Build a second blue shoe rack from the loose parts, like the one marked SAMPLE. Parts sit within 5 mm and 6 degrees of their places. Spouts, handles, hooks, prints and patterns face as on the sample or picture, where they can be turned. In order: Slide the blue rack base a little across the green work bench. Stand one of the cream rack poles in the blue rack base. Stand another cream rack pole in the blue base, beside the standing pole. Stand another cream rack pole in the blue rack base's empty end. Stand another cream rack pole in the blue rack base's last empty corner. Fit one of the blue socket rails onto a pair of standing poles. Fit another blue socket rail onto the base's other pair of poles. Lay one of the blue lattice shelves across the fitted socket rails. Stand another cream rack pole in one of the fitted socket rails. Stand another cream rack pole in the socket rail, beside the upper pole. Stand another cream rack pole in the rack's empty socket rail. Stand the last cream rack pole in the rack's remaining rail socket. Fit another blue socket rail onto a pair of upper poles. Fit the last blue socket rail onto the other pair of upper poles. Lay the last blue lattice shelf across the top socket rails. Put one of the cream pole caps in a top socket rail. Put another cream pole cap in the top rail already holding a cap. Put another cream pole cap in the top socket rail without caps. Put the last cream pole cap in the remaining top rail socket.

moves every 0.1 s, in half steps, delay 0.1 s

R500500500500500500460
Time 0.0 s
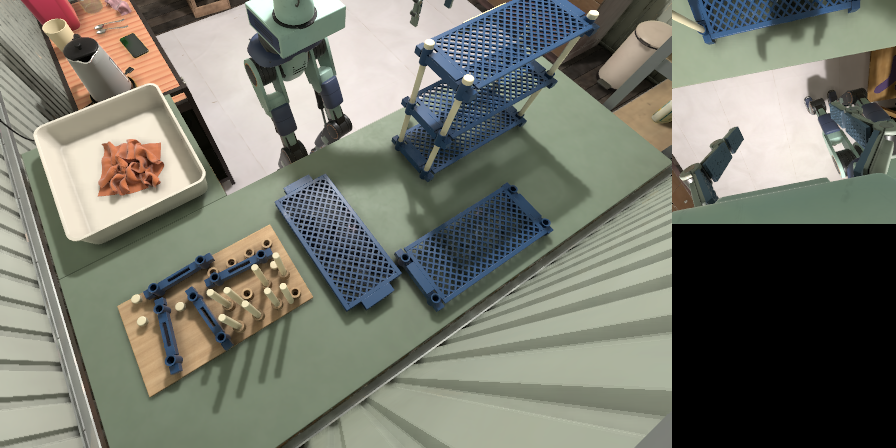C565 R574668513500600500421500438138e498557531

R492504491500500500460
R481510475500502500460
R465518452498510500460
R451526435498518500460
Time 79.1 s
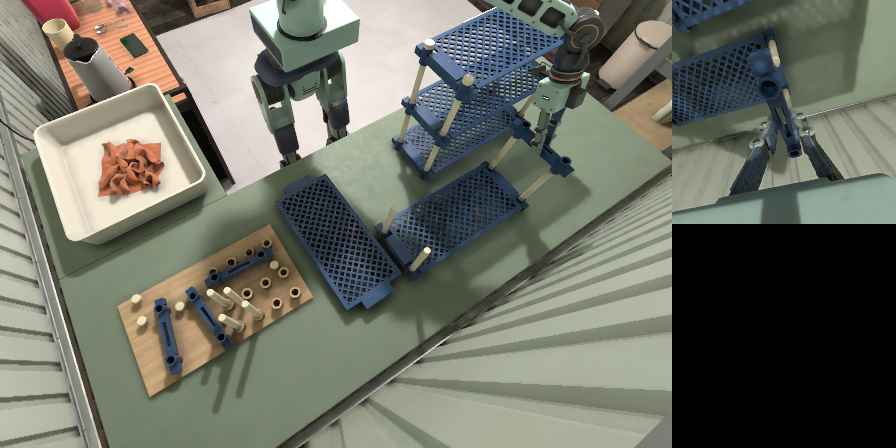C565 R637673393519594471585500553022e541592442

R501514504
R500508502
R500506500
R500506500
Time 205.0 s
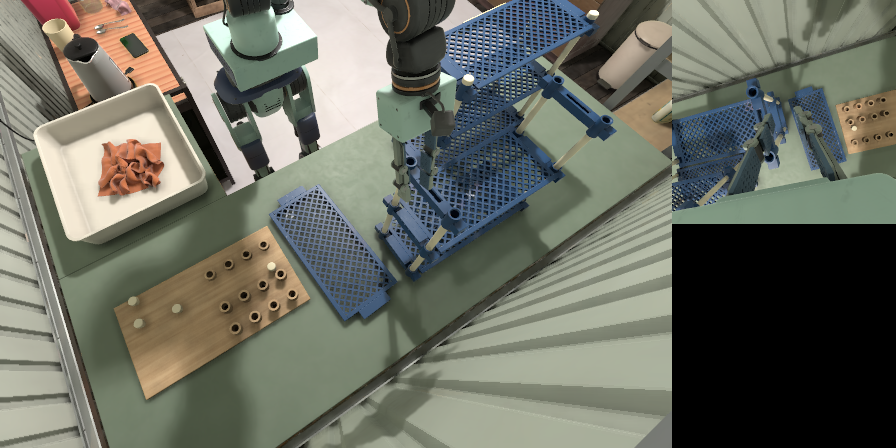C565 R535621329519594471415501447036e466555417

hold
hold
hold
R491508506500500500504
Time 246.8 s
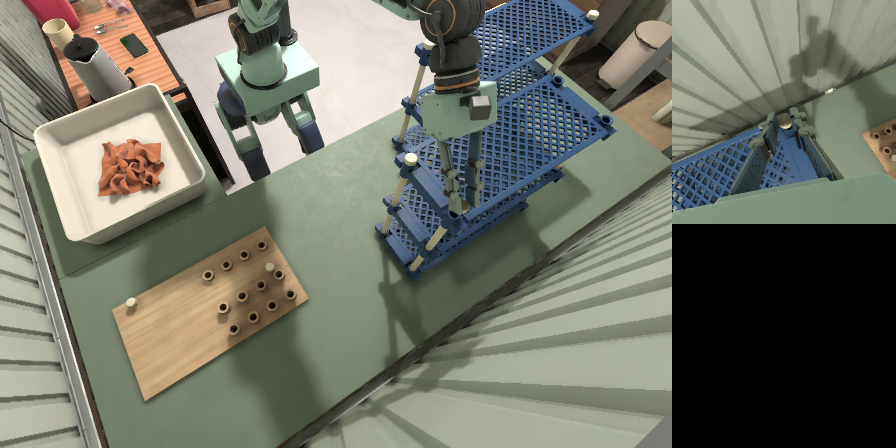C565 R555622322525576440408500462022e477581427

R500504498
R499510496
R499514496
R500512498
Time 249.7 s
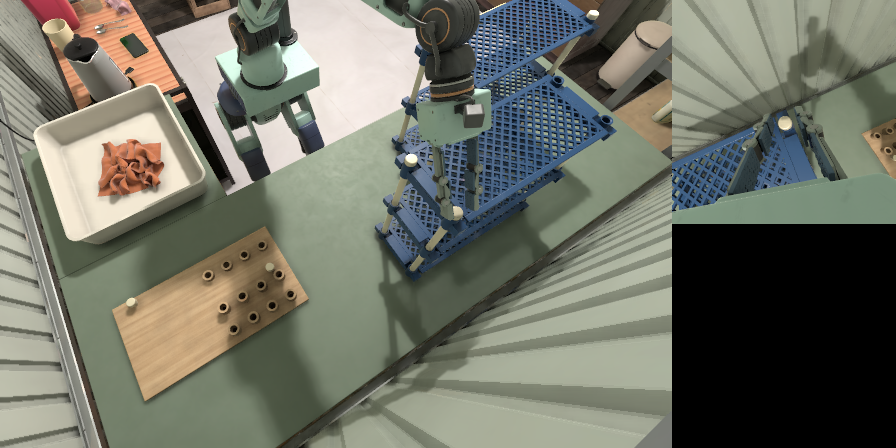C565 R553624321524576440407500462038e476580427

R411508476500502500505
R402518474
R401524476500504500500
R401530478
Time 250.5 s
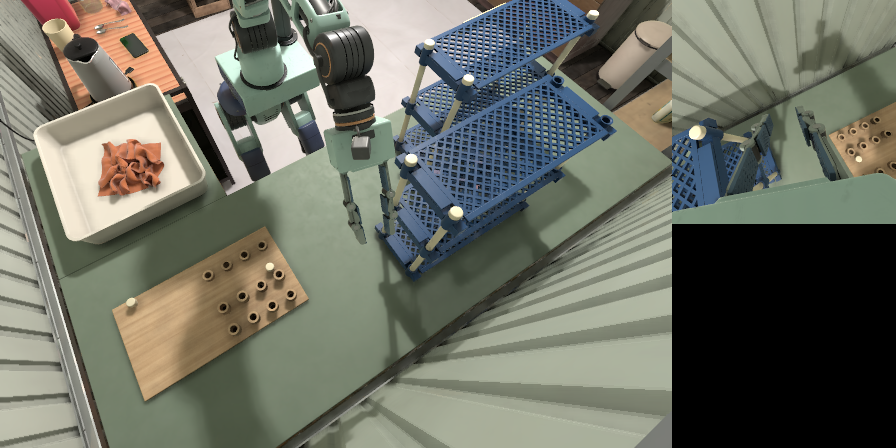C565 R517631312523576439406500466043e457571432

R403540486500504502500
R405544487500504500500
R405544487500504500500
R403544488500504502500
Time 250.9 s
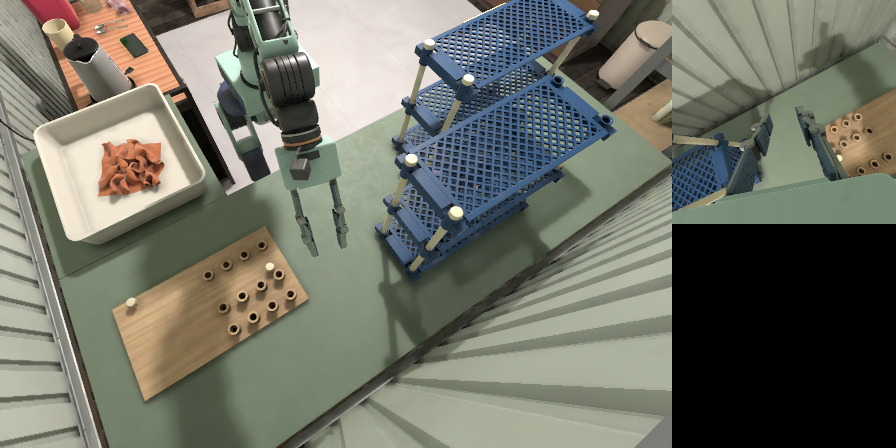C565 R493641308521576439405501469043e450570433

R404546490500504502500
R407548493500504500500
R405550494500506500500e457506489
R409548493e456508485
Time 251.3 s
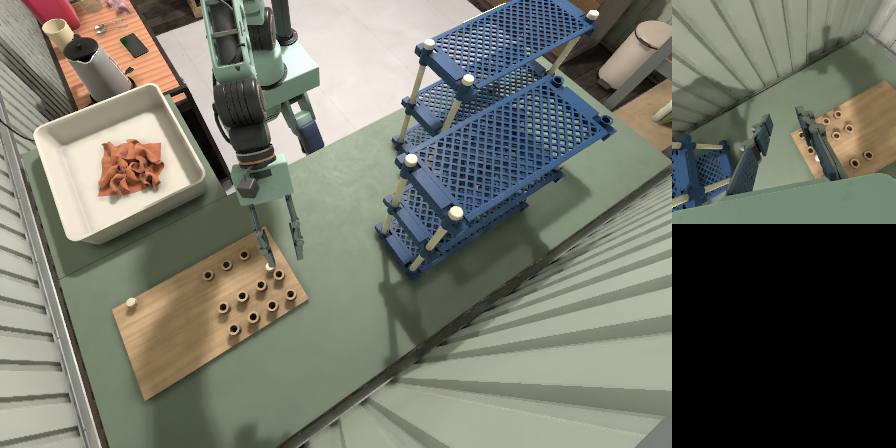C565 R471651306518576438404500472043e443570431

R407550493500504500500e458510484
R407548493500504500500e455512483
R407548493500504500500e451516482
R407550493500504500500e449520480
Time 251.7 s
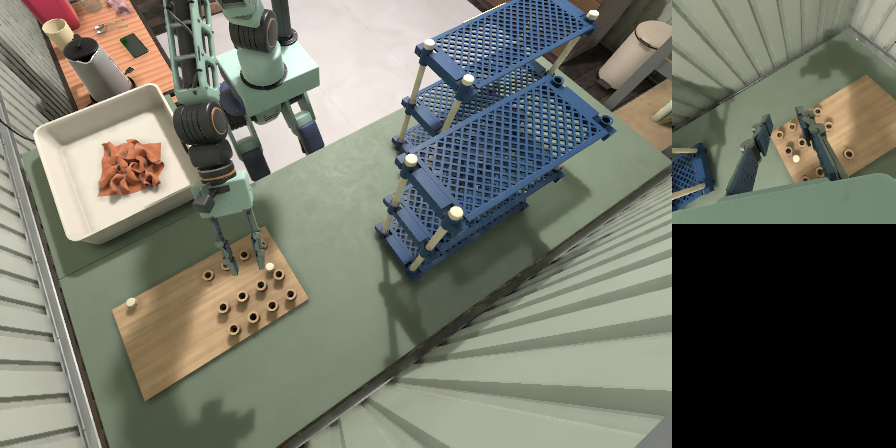C565 R451662304517576437403500475043e432572428

R409550493500504500500e447522481
R407548493500504500500e443524481
R404548492500504500500e441528482
R404548492500504500500e439532484
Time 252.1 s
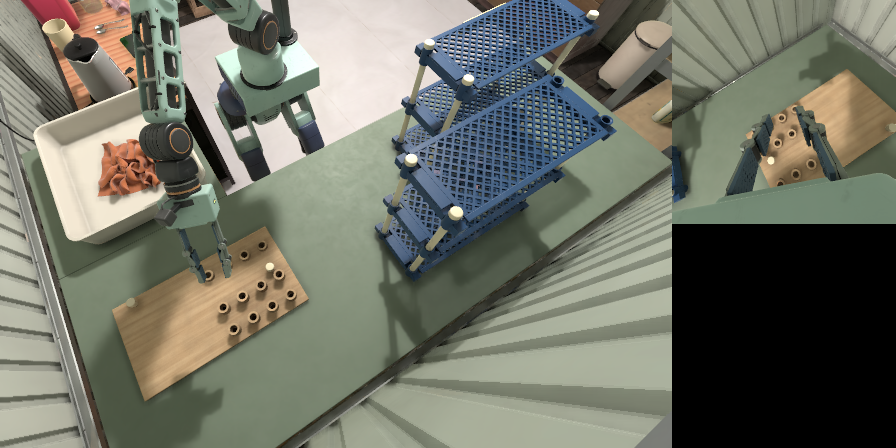C565 R430673303515576437403500478043e420577424

R409548493500504500500e440534486
R409548493500504502500e442538486
R407550493500506502500
R405550494
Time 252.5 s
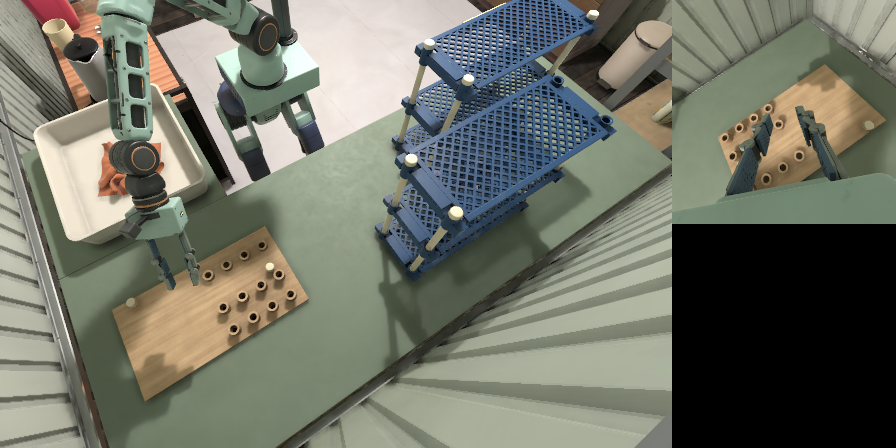C565 R409683301513577437402500480043e407585420

R407550493500504500500
R409548493500504500500
R407550493498504500500
R405550494498506500500
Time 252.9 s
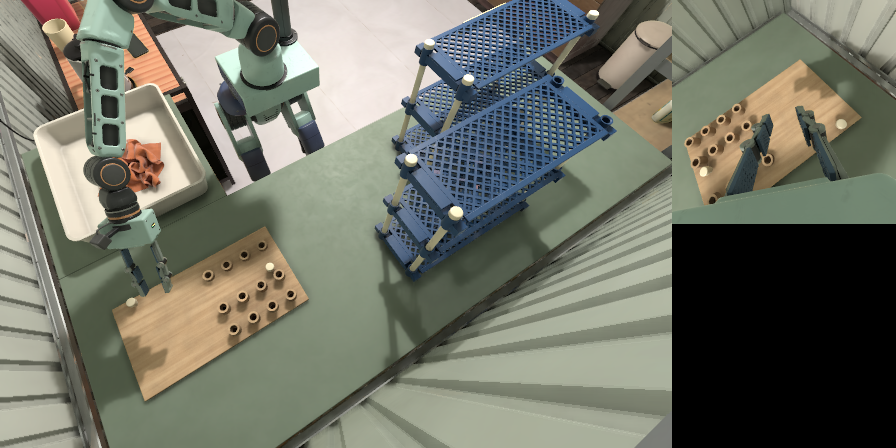C565 R389695299511577437401500483043e395595417

R409550495
R415554493500504500500
R421556494
R444550496
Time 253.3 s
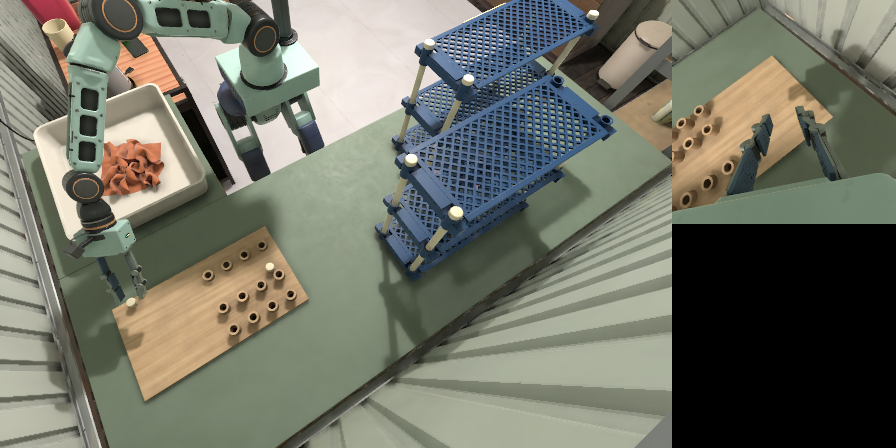C565 R368706298509577436401500486043e384609415

R469538498
R489520498
hold
hold
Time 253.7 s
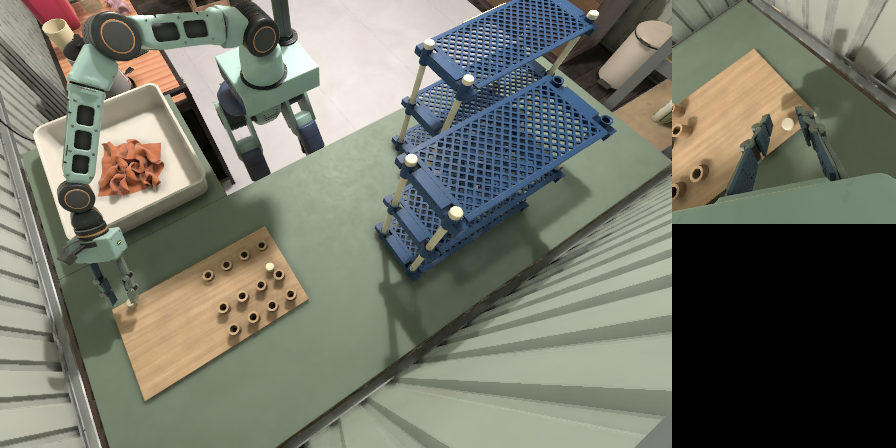C565 R360715297509577436401501487043e379618414

hold
R500510500
R500522500
R500532498
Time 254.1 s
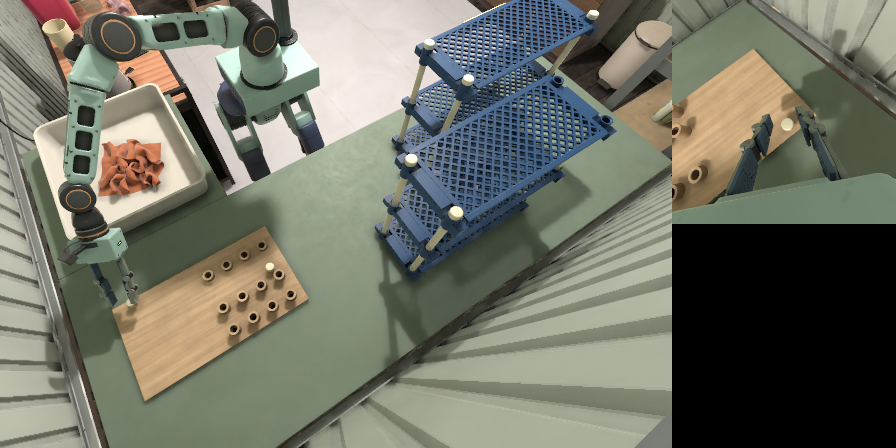C565 R360715297509577436401500487043e379618414

R500532498
R500524500
R500512502
R500504502
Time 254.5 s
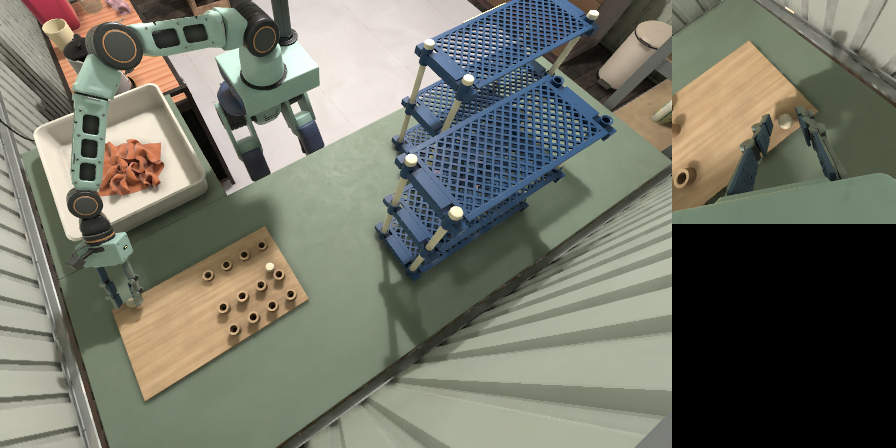C565 R360721297509577436401500487043e378623413

hold
hold
R500500500500502500460
R500500500500502500460
R500500500500500500460
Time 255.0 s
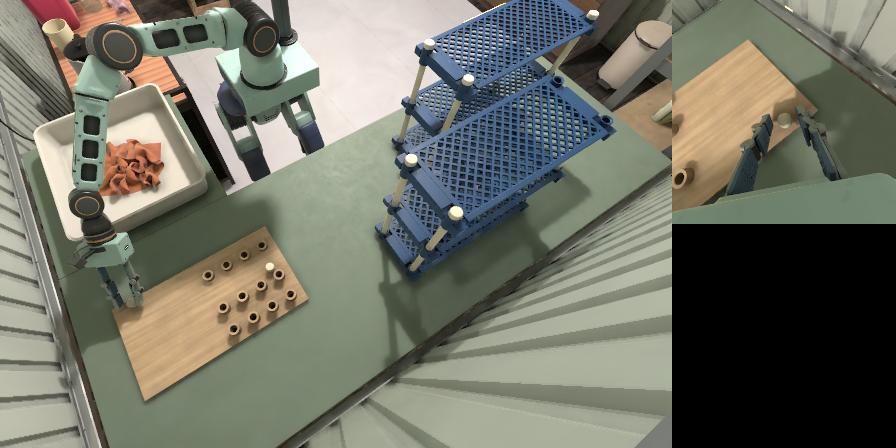C565 R360722297508576436401500487043e378623413

R500500500500500500464
hold
hold
hold
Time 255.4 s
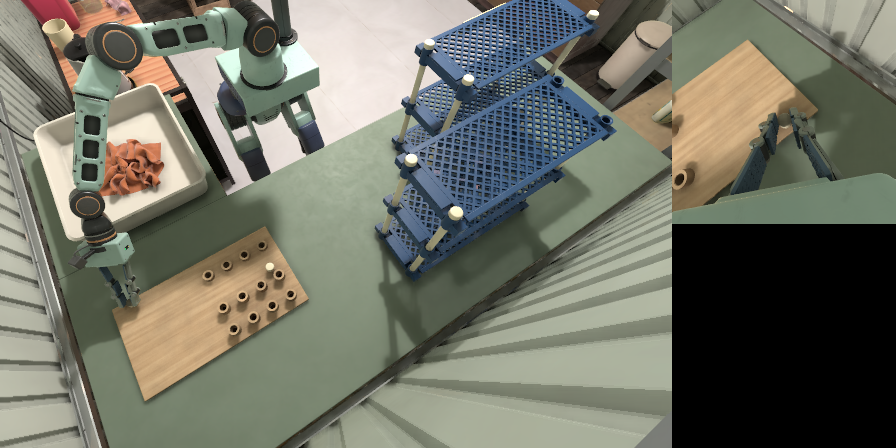C565 R360722297508577436401500488022e378623413

hold
R500488498
R500474498
R500458500
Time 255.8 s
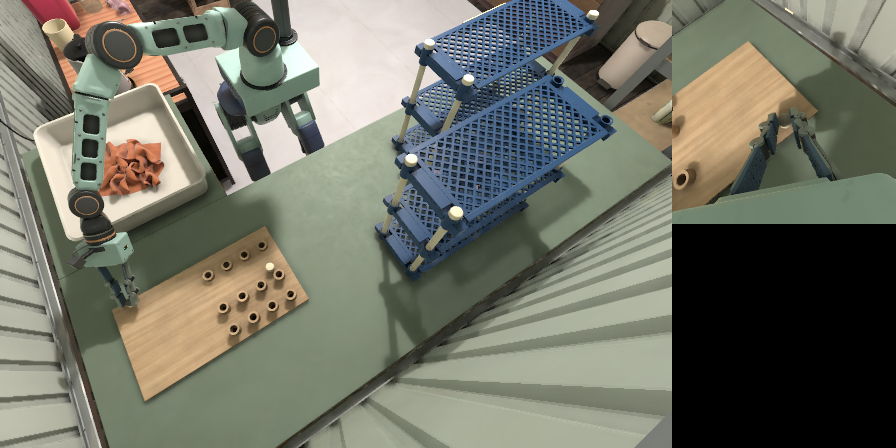C565 R360721297508576436401500488022e378622413

R500448502
R500450500
R500464500
R500482500
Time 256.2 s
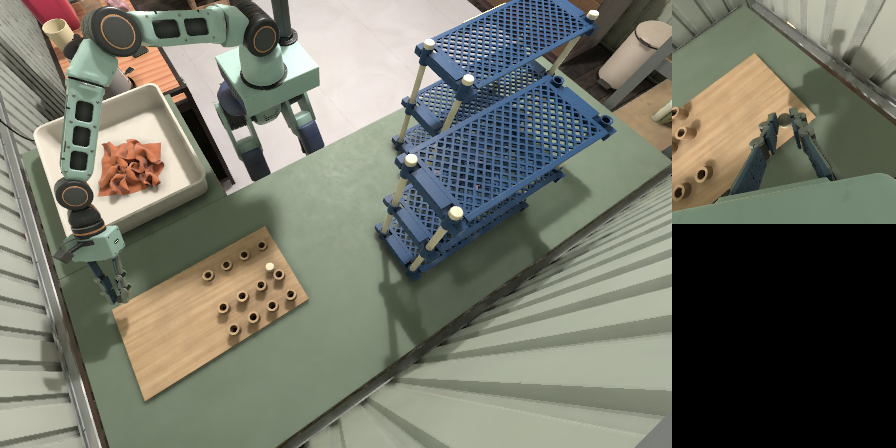C565 R360710297508577436401500488022e380615414

R500494500
hold
hold
B500501500
B500505500
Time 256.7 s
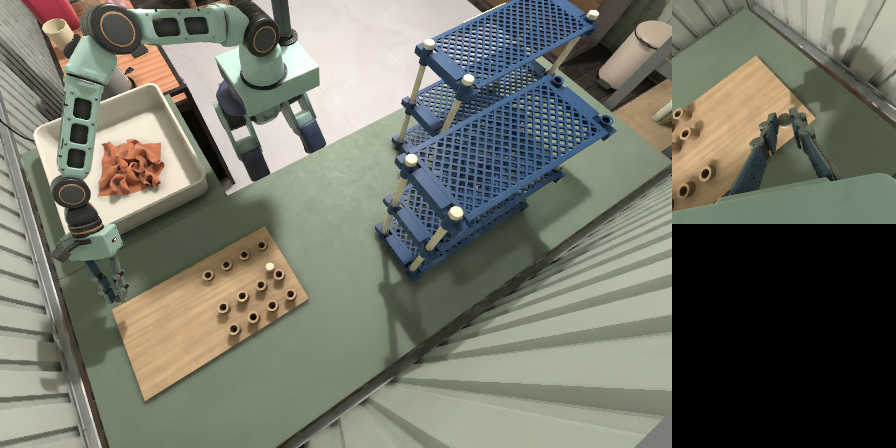C565 R360709297508576436401500488022e381614415

B500509500
B500514500
B500518500
B500523500
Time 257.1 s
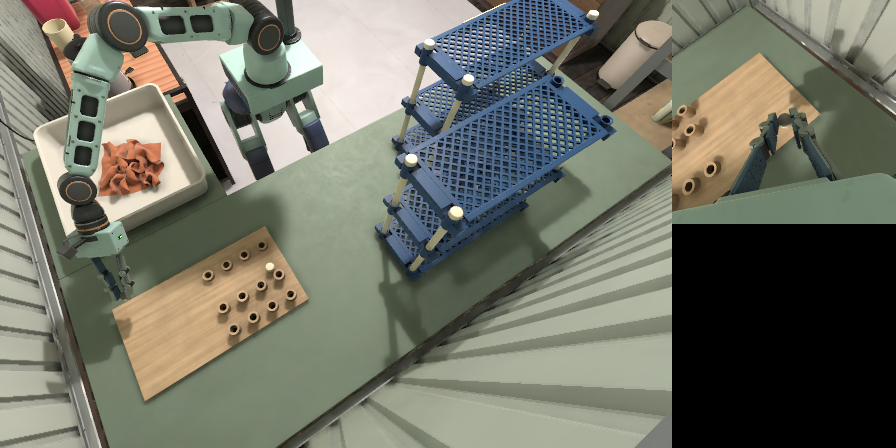C565 R364709300508577436401500488022e384614417

B500526501
B500529501
B500532500
B500534500
